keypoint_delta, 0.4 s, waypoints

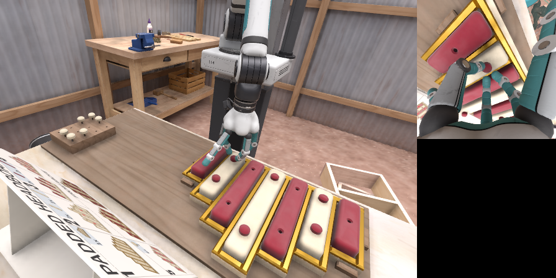R 116 381 528, 0 100 0, 84 0 -54, 21, tips 0 -18 147, 114 -37 128, 11 15 147, -11 15 147, -113 -36 130. Base. Camera 474, 5 54 84, 100 -9 0

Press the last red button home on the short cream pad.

R500507500507500495492500505t500505498i499501500m497496499r503496499l500500500 B500500500
